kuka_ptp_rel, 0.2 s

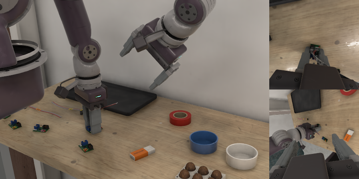R joints 22 39 19 106 -116 -49 99, 425 -174 209, 13 68 -72, 7 -73 -68, 94. L joints -30 65 18 83 1 14 9, 410 -13 12, -1 0 -100, -34 -94 0, 24. Torso joints 869. Camera -226 -653 493, 73 56 -39, 59 -80 -5

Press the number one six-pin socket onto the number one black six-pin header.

R: PTP_REL {A1 -0.01, A2 0.04, A3 -0.02, A4 -0.05, A5 -0.03, A6 -0.01, A7 0.05}
L: PTP_REL {A1 0.01, A2 0.03, A3 -0.01, A4 -0.05, A5 -0.03, A6 0.05, A7 0.02}
L: GRIP(14.3)
